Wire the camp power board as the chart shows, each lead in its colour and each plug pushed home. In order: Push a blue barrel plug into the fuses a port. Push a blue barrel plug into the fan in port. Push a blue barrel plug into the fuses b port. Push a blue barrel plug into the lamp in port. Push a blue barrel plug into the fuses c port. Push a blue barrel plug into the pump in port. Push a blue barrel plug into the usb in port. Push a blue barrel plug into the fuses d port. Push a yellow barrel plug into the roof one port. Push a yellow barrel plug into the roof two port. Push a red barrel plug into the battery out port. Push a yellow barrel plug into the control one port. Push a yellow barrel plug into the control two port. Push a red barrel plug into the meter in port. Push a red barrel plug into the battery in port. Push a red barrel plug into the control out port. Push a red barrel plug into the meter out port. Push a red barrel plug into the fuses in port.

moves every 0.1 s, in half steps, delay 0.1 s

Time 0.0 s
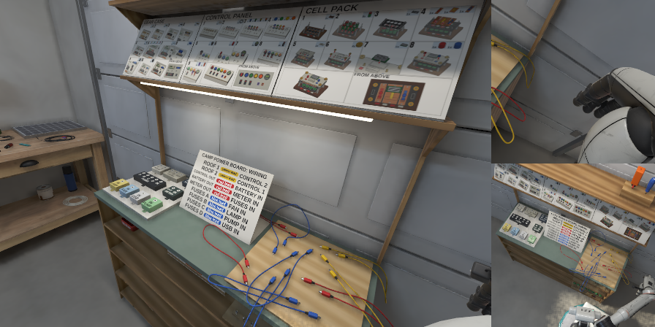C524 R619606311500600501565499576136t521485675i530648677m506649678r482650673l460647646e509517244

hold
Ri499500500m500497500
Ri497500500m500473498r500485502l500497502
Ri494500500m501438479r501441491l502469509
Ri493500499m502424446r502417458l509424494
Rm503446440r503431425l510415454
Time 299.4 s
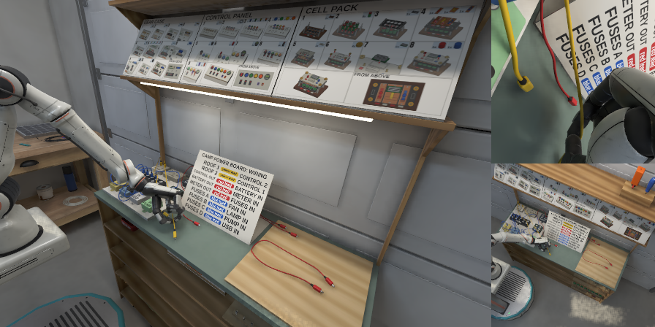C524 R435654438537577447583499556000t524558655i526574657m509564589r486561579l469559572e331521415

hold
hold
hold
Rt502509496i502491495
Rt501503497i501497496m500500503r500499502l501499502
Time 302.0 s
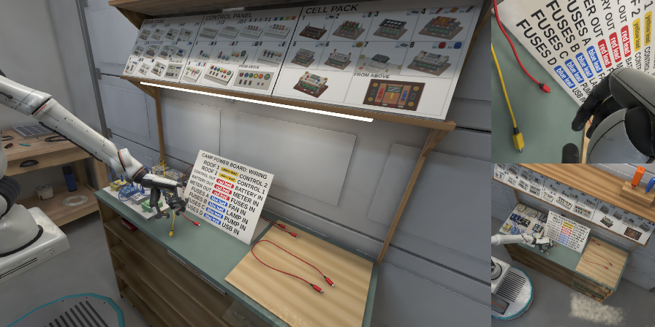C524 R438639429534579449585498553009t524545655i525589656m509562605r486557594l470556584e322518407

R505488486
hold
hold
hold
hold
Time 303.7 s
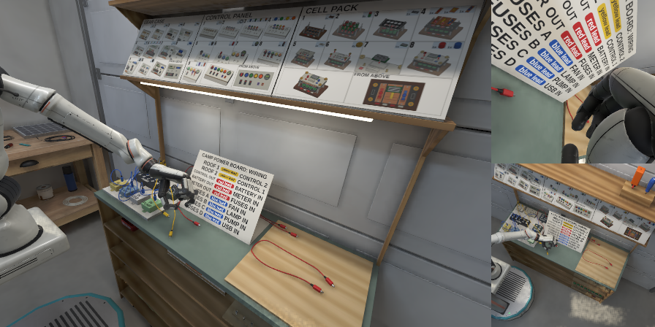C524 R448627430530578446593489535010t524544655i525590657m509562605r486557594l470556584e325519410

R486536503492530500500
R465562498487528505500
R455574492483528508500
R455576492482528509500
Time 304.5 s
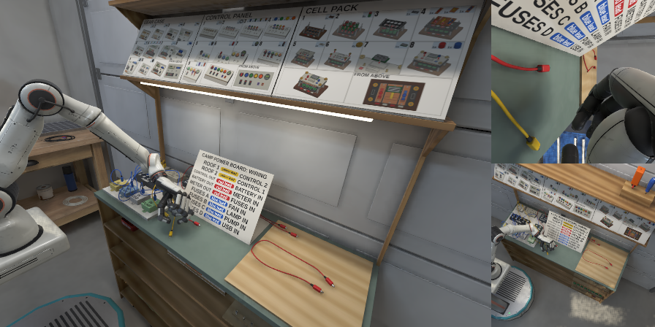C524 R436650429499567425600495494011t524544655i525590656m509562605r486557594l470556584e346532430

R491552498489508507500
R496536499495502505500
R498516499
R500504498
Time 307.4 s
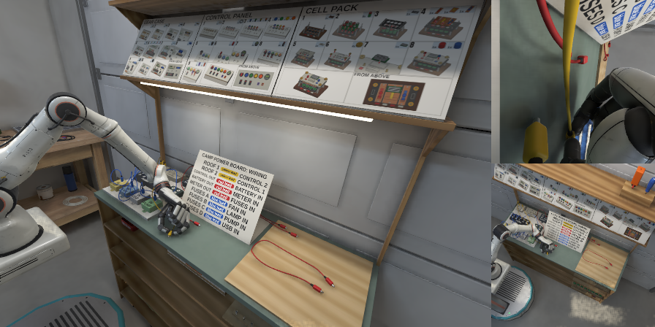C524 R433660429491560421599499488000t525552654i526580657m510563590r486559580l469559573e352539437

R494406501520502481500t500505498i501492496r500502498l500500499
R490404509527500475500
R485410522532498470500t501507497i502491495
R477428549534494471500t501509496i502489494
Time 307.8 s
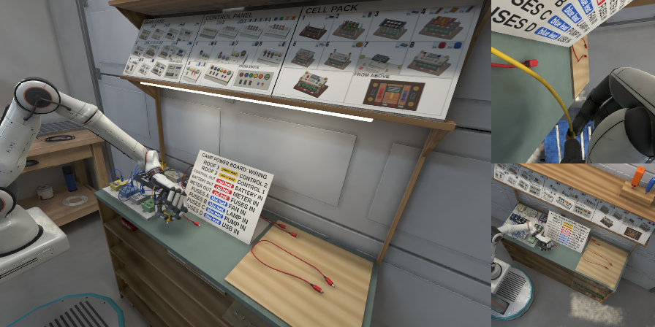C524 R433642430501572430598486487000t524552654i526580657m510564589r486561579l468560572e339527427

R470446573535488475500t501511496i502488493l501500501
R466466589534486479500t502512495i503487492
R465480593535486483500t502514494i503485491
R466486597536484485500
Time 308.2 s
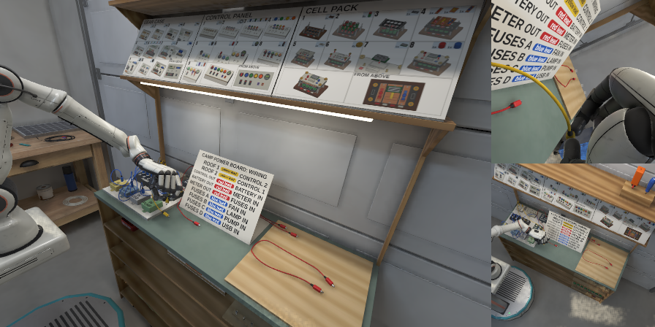C524 R428630446522586453595470489000t524552654i526580657m510564589r486561579l469560572e323520417

R466488597538484489500i503484491
R466488599539486492500
R466488599540488494500
R468488598540488496500
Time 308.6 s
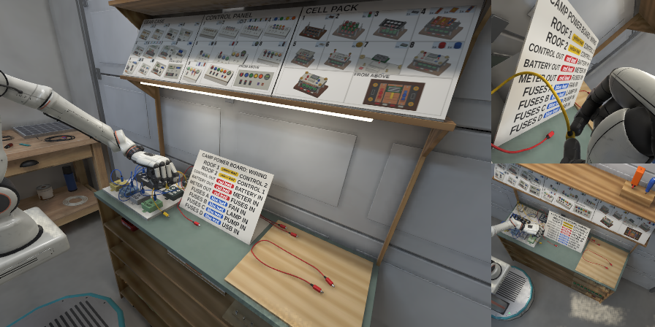C524 R420627469534592481592463490000t525552654i526580657m510564589r486561579l469560572e317518414

R468490598541488498500
R470490598539488501500
R471490600538488503500
R471490600538490505500
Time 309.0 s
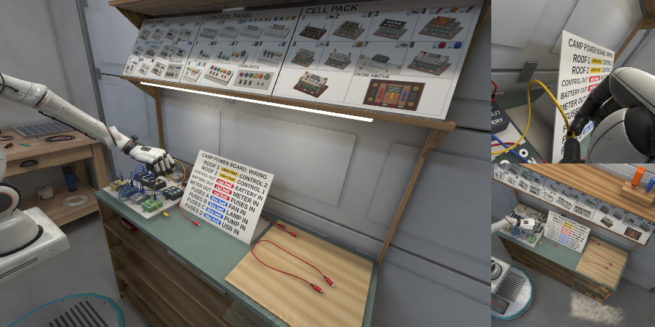C524 R413625492537592511593465487000t525552654i526580657m510564589r486561579l469560572e314517413

R471490600539492507500
R471490602537492509500
R473490601535490510500
R473492601536492512500
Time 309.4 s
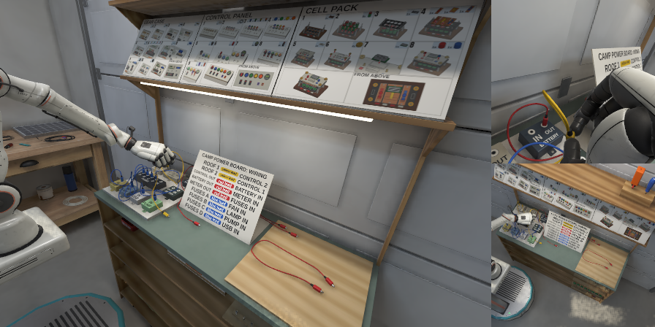C524 R406622516531587538595473484000t525552654i526580657m510564589r486561579l469560572e315518417

R473496601534492514500
R475518599531494517500
R480544585523496519500
R487572557512498516500
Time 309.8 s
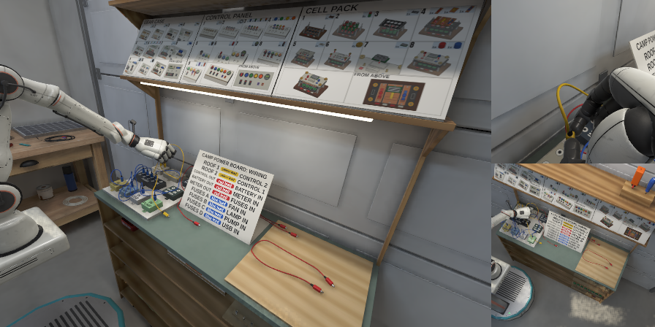C524 R400622539520579559598487484000t525552654i526580657m510564589r486561579l469560572e318521425

R496586526501498512500
R500580508496498509500
R502560501493500506500
R501532498t502515493
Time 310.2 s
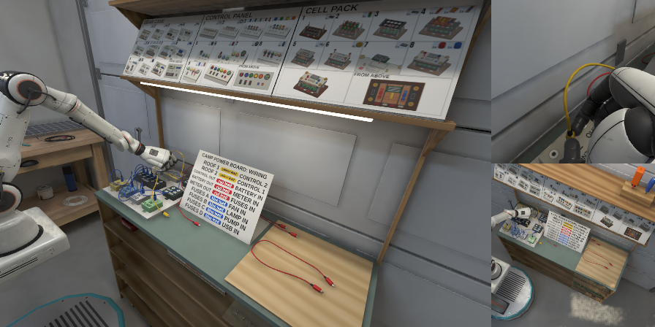C524 R397638548511578561599498485000t525552654i526580657m510564589r486561579l469560572e323526437

hold
Rt502514494i503486492
Rt501509497i502490495
R500500498t500507497i501492496
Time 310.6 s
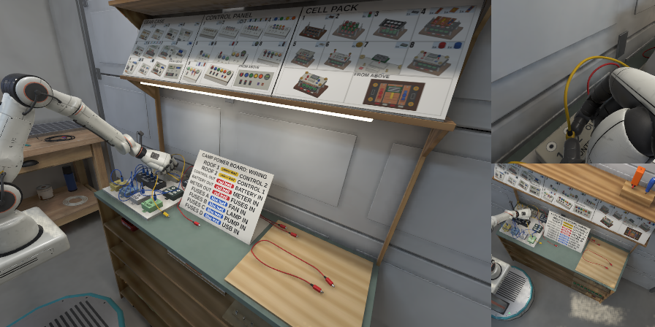C524 R397643547510580559599498485000t525552654i526580657m510564589r486561579l469560572e324528439

hold
hold
hold
R506502523502500500500
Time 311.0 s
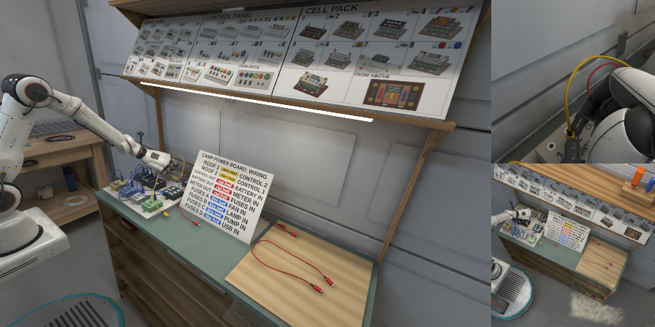C524 R397643547510580559599498485000t524552654i526580657m510564589r486561579l469560572e324528439

R511506547504500499500
R510514541
R506518523500500502500t501509497i502490495
R502518510t501510496i502489494
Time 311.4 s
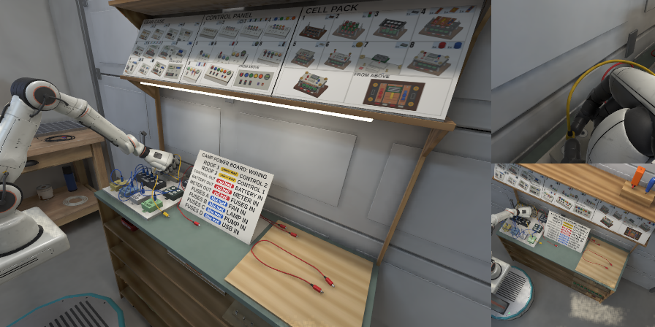C524 R399645555510579560599498485000t524552654i526580657m510564589r486561579l469560572e326531445

R500514502t501507498i502492496
R500512498t501507497
R501514498t502509496i502490495
Rt502511495i502489494
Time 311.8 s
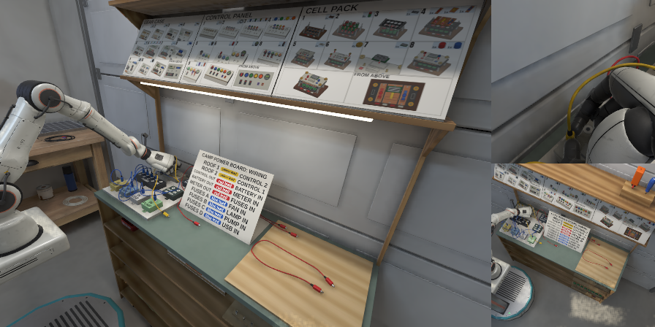C524 R399648556510579560599499485000t524552654i526579657m510564589r486561579l469560572e327533447

Rt502513495i502488494
R500508498t501515494i502486493
Rt501516493i502485492
Rt502517493i503484492
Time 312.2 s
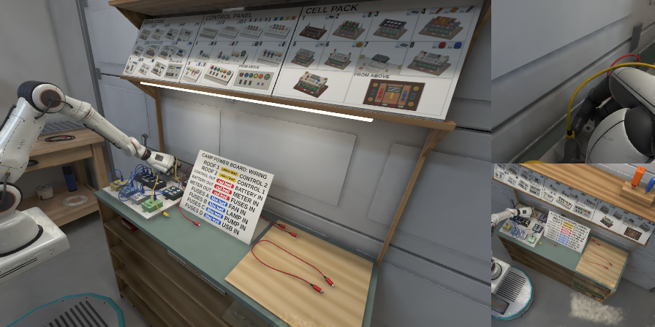C524 R399648556510579560599499485000t525551654i527579656m510564589r486561579l469560572e327533448

R500516498i503484491
R501524498
R501526498
R500522498
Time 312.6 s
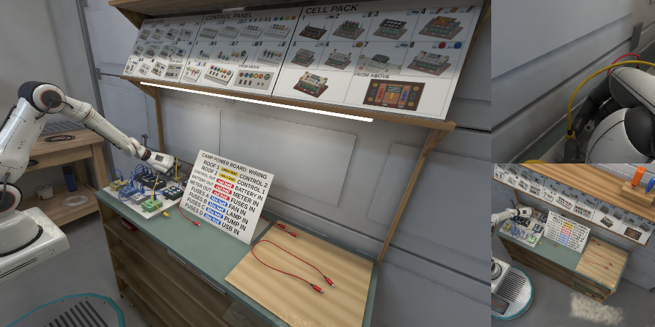C524 R399649557510579561599499485000t525551654i526579656m510564589r486561579l469560572e328534448

R500512498
hold
R500502498
R500496498
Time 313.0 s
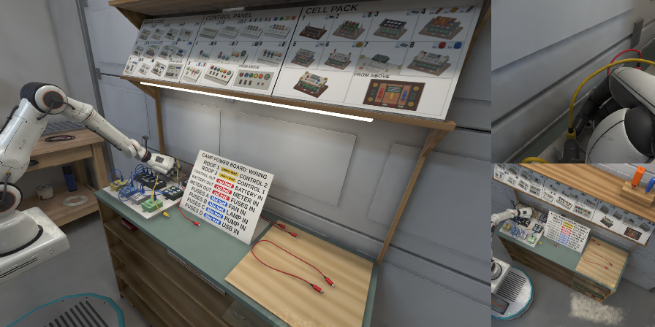C524 R399651557510579561599499485000t525551654i526579656m510564589r486561579l469560572e328535449

R500494498
hold
Rt501516492i503486492
Rt501513494i502488494
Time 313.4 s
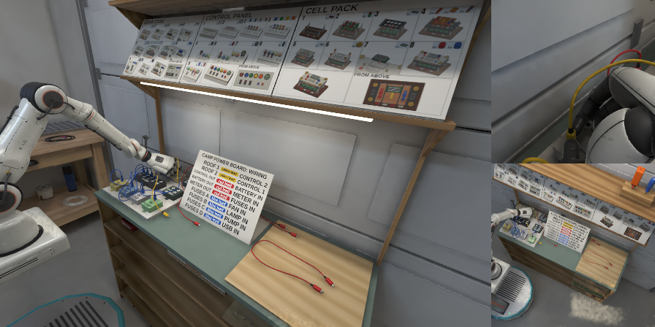C524 R399651557510579560599499485000t525551655i526579657m510564589r486561579l469560572e328534449

Rt501511495i502489495
R501498496t501507496i501494496m500499503r500499502l501499502
Rt500499498i500503498m499499508r500497509l501498505
R501498494t500494500i499509499m499497512r500498509l502496509
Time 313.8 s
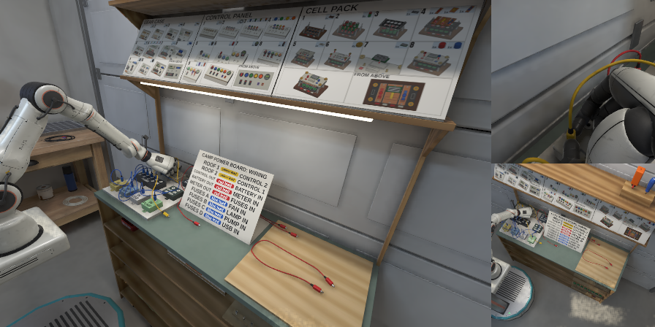C524 R399651557510579560599499485000t525551655i526579657m510564589r486561579l469559572e328534449

Rt500493500i499509500m500499507r500498511l501497509
R499496494t500494501m500500503
R498494492m500500503r500499504
R497480478t499498500m500500503r500499502l500500502
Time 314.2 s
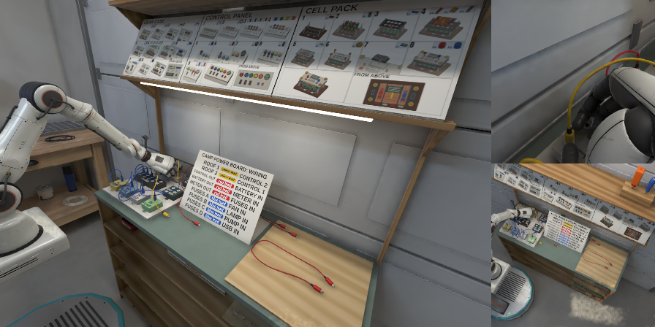C524 R399651556510579560599499485009t525545654i525588656m509562600r486558592l470555583e328534448

R493460463501502498500m500500503
R492430457504498493500t500501500m500500503
R493408463507492486500m500500503
R495406470505486480500t500502500
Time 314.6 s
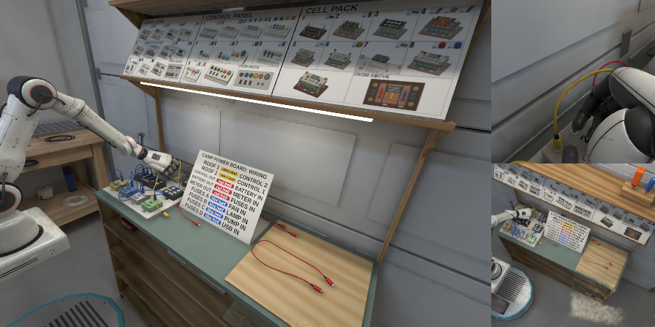C524 R398642550512578562599497485011t524543655i525589656m509561603r486557594l470555585e324528440

R495418472503482477500t500501500
R498434466502482475500
R497440455500482475500
R499450447499482480500
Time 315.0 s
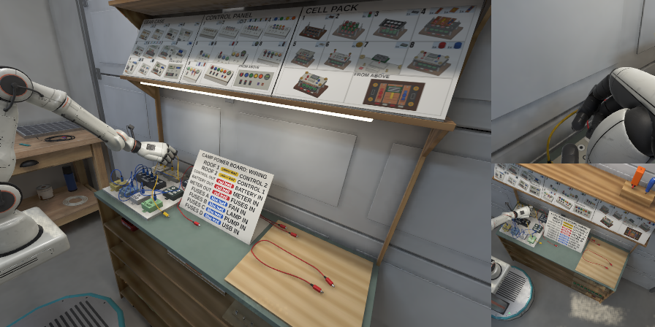C524 R398624543517573566598480496009t524545655i525589656m509561605r486557594l470555585e319521426

R500456440499484480500
R498466435499486480500
R498470433498486482500
R499476430498486484500
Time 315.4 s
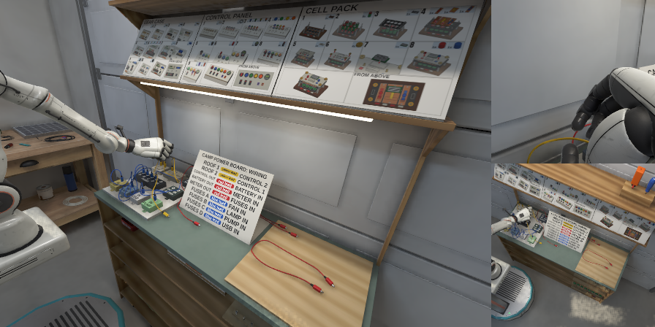C524 R398614530522571567593464508009t524544655i525589656m509561605r486557594l470555585e314517413

R501478428496486483500
R499478430496488484500
R502478434496490484500
R511480442494490485500
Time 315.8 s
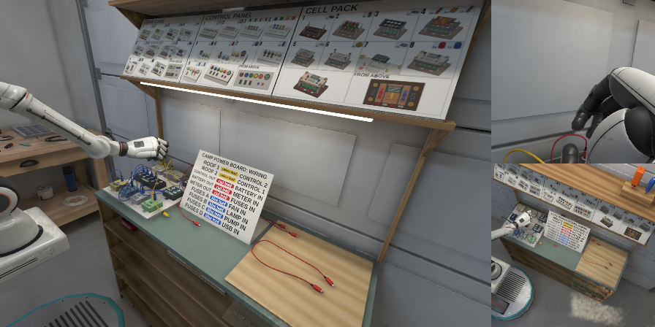C524 R398608515524570568586452519009t524545655i525589656m509561605r486557594l470555585e307516401

R522480454494490485500
R529478458494490485500
R529478458493490487500
R526480453491490488500
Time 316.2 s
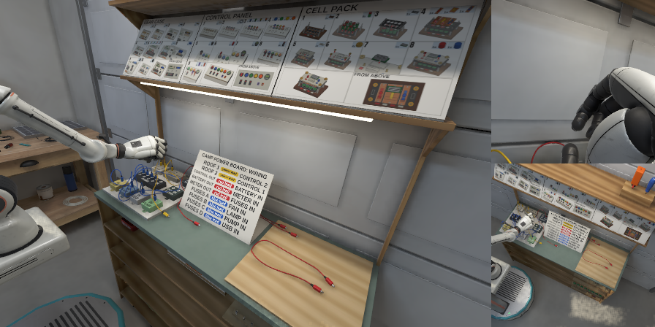C524 R402604504527569567578443527009t524545655i525589656m509561605r486557594l470555585e301516396

R524480447488492486500
R523484441487494487500
R522492437485494489500
R522502431484496494500
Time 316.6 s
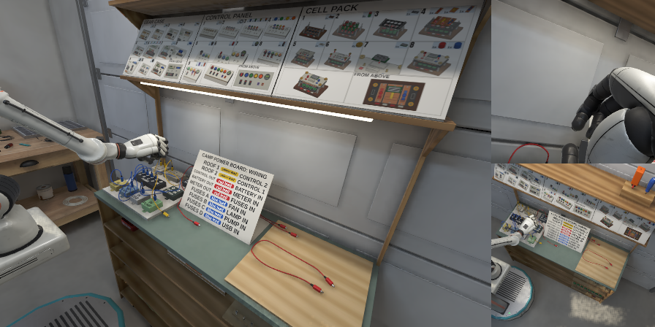C524 R408600492530572563569438537009t524545655i525589656m509561605r486557594l470555585e296517394

R519512427483496496500
R514524429481496498500
R508534430478496501500
R500542432474494504500
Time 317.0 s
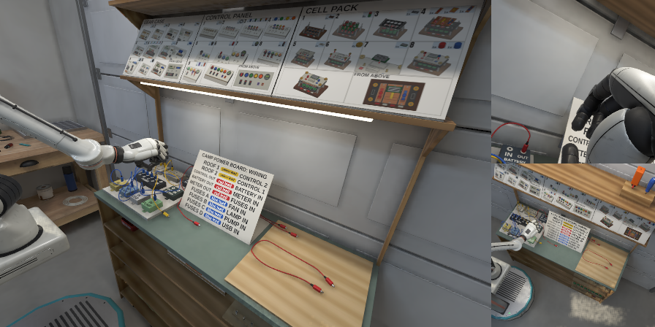C524 R412603476531578554565441547009t524545655i525589656m509561605r486557594l470555585e292517395

R497546439475494506500
R510550454473490509500
R528552471472484511500
R540554480472482513500
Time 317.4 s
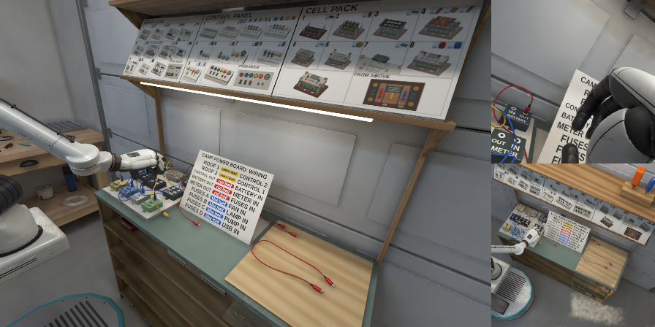C524 R413613463526587541564453561009t524545655i525589656m509561605r486557594l470555585e294517397

R543554481470480513500
R541552482469480509500
R541552482471480507500
R539550484471478507500
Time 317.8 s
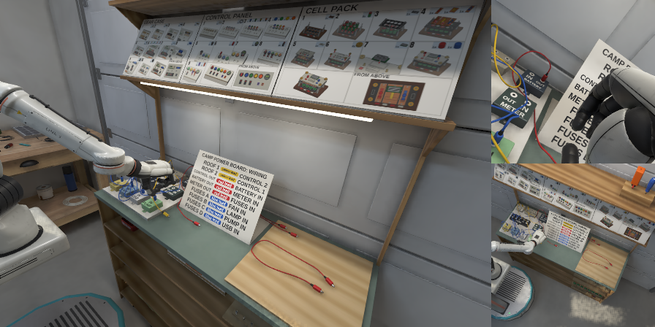C524 R421626458513596523557474578009t524545655i525589656m509561605r486557594l470555585e314516401

R538548487470478505500
R532542488474482504500
R524532490480486503500
R513516493487492499500
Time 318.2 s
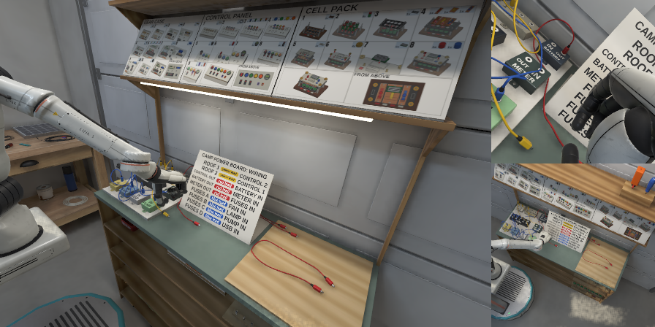C524 R429637454505600504544494590009t524545655i525589656m509561605r486557594l470555585e331520404

R503504497
hold
hold
hold
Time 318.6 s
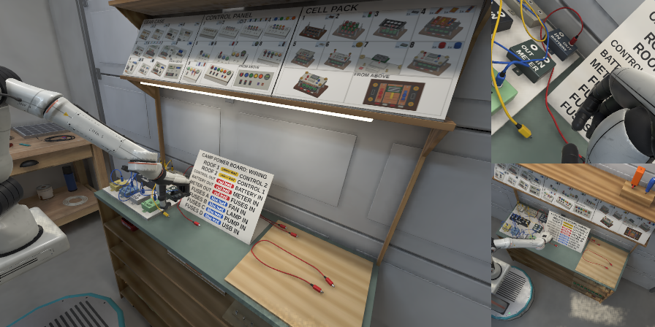C524 R431640452505600499541499591009t524545655i525589656m509561605r486557594l470555585e334521405

hold
R498498500
R496498501
hold
R498498500
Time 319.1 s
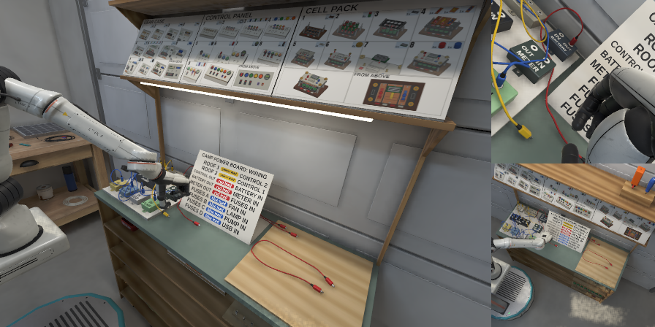C524 R431640453505600499541499591009t524545655i525589656m509561605r486557594l470555585e333520405

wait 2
R493506504501500496500
R485512508504500491500
R480516509503500489500
R480520511503498487500
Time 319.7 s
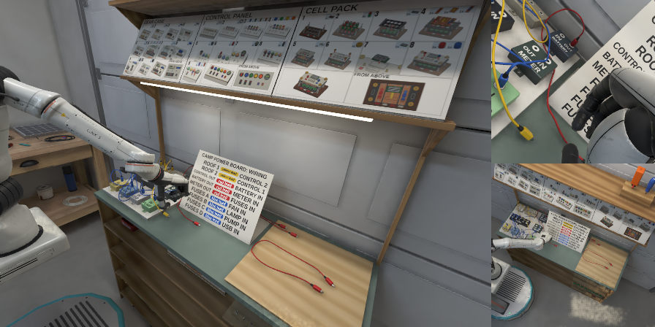C524 R430641454508600500541497591009t524545655i525589656m509561605r486557594l470555585e332520405

R479522513500498484500
R476522512498498484500
R476522512497498486500
R479524513495496487500
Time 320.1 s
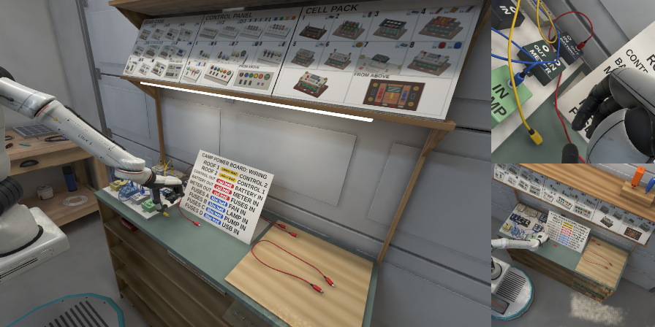C524 R426646456519598500539492592009t524545655i525589656m509561605r486557594l470555585e328519405

R481526513491496488500
R482528511489496488500
R486534510490496492500
R489540507491496498500
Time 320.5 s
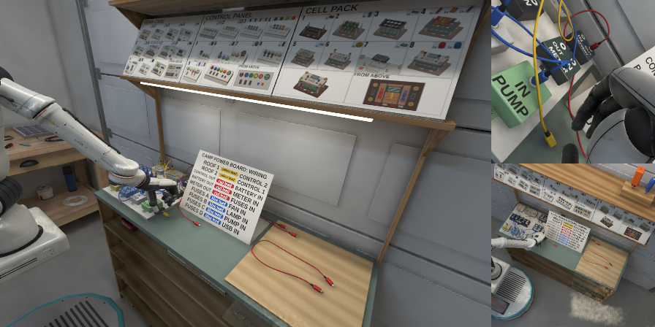C524 R422652459528596495536494593009t524545655i525589656m509561605r486557594l470555585e327519406

R495538503494498501500
R499528502499500502500
R500514500500500502500
hold
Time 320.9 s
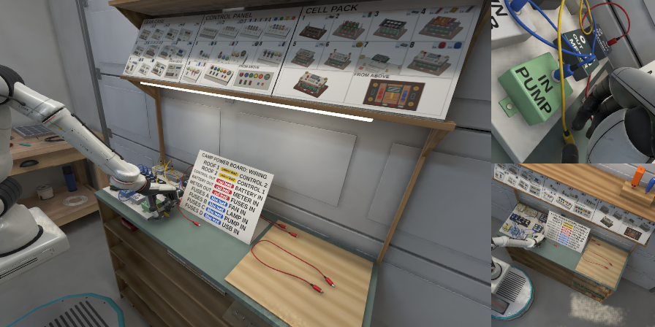C524 R421660460528595491535499594009t524545655i525589656m509561605r486557594l470555585e332520409

hold
R498498500
Rt500502500i500498500
Rt500504500i500495500
Rt500504500
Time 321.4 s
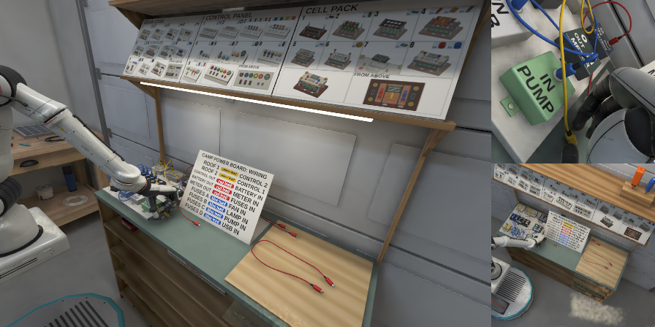C524 R421660460528596491535499594009t524545655i525589656m509561605r486557594l470555585e332521409

Rt500504500i501495500
Ri501495500
Rt500503500i501495500
Rt500503500i499500500
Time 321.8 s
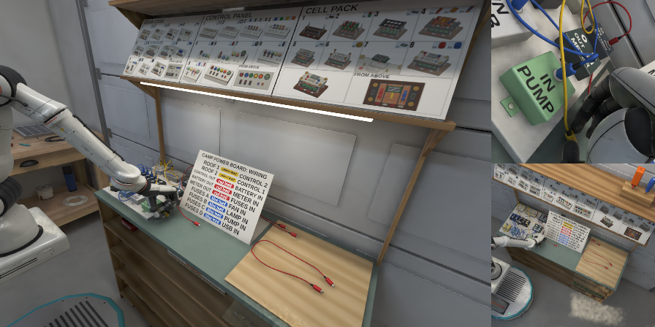C524 R421660460528596491535499594001t524549655i526583657m509561605r486557594l470555585e332521409

Rt500501499i500498499r500500499
Rt501506496i501493496m500500496r500501496l501501497
Rt501510494i502488494r500500496l501501496
Rt501511494i502489494m500500495r500500496
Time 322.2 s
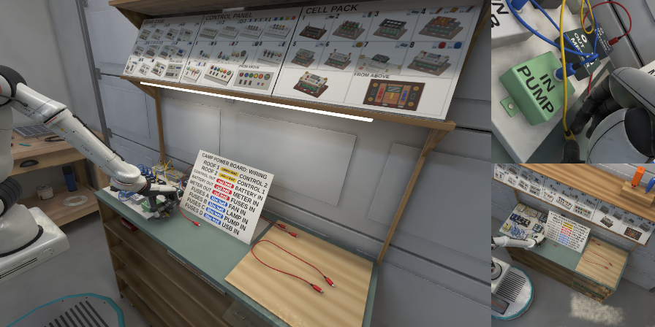C524 R421660460528596491535499594000t524550655i526581656m509561604r486557593l470555584e332521409

Rt501512495i502489495m500500495r500500496l501501496
Rr500500496
Rm500500496r500501496l501501497
Rm500500496r500501496l500501497
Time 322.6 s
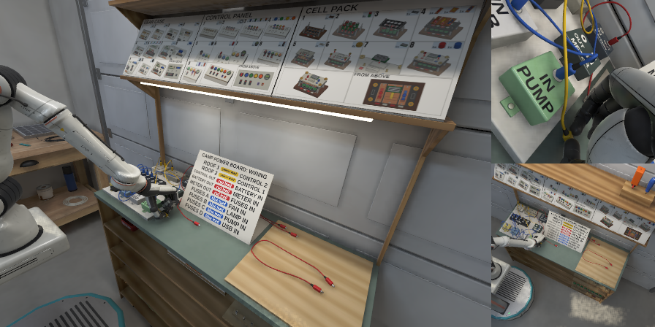C524 R421660460528596491535499594000t525551654i526579656m509561598r486557587l470557579e332521409

Rt501509496i502492496
Rt500503499i500497499m500500501r500499501l500500501
Rt500499500i500501500m500500503
Rt500498500r500500502
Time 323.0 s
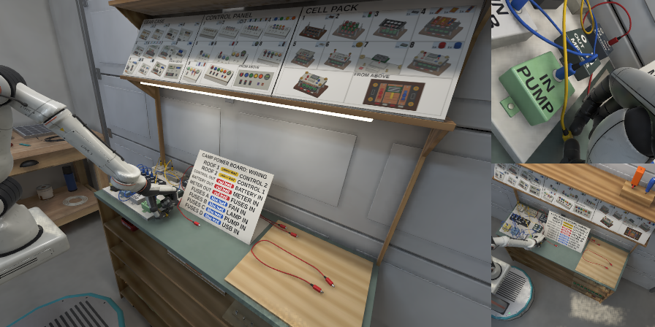C524 R421660460528596491535499594000t525551654i526579656m509561594r487557584l470558576e332520409

Rt500497500i500502500r500500501
Rt500497500i499503500
Rt500497500i499504500
Rm500500502r500500501l500499501
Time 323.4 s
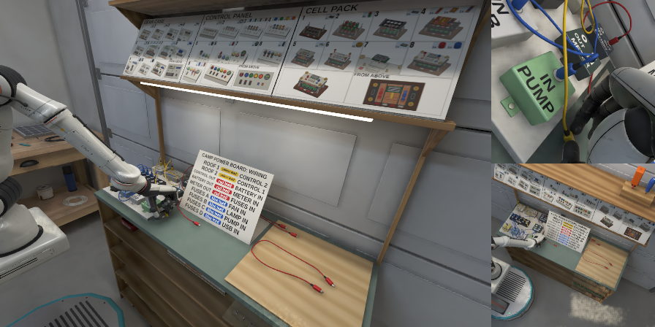C524 R421660460528596491535499594002t524548654i526582656m509561597r487557586l470558578e332521409

Rt500499500i500502500m500500503r500500503l500499502
Ri500501500l500499502
Rt500501500i500501500m499500503r499500503l500500502
R498500500m499500503r499500503l500500502
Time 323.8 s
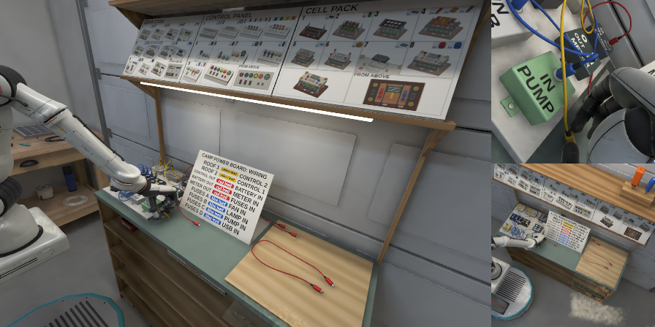C524 R421660460528596491535499594005t524547654i525585656m510561600r487557589l470556580e332521409

R496502501m500500503r499500503l500500502
Rm500500503r500500503l500500502
R498500499m500501503l500500502
R500500498
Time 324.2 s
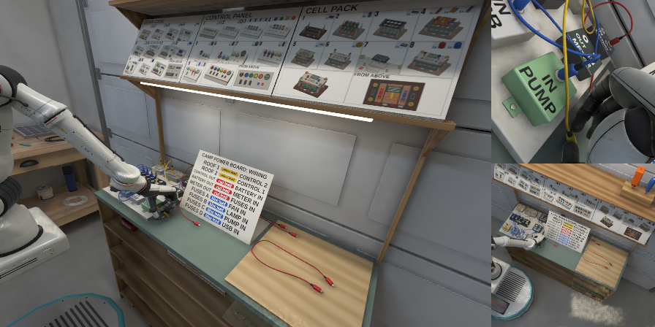C524 R421661460528596491535499594005t524547654i525586656m509561603r486557592l469556582e332521409

Rl501499501
Rl501499501
Rt500502500i500497500m500500501
Rt500505500i500495500
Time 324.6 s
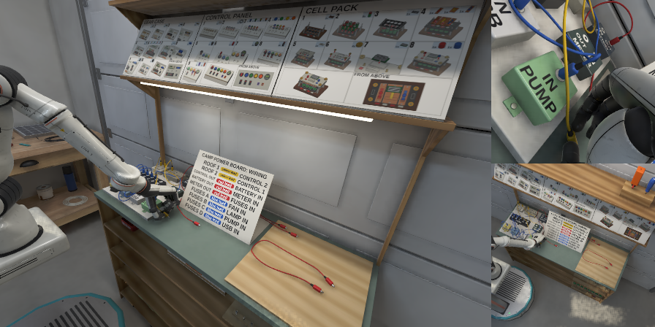C524 R421661460528596491535499594005t524548654i525586656m509562605r486557593l470556584e333521409

hold
Rt500504500i501495500
Rt500500499i500498499
Rt501505496i501494496m500500496r500501497l500501497
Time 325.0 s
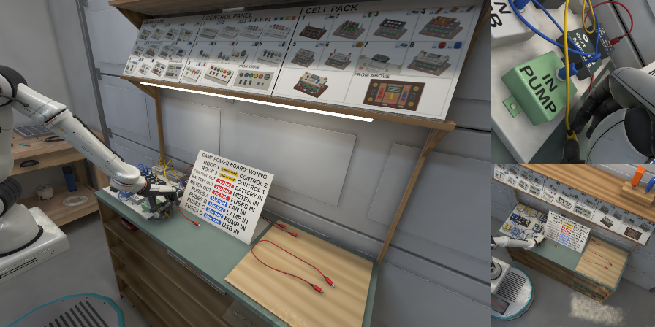C524 R421661460528596491535499594000t524551655i525583657m509562605r486557594l470555584e333521409

Rt501510494i502490494r500500496l501501496
Rt501511495i502490495m500500495r500500496
Rt501511496i502490496m500500495r500500496l501501497
Rr500500496l501501497
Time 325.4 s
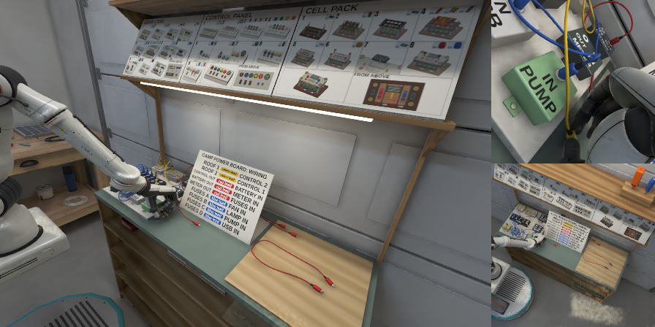C524 R421661460528596491535499594000t525552653i526580655m509562601r486557590l470556581e333521409

Rt501511495i502489495m500500496r500501496l500501497
Rt501512495m500500496r500501496l500501497
hold
R500494500t501513494i502488494m500500496r500501496l500501497
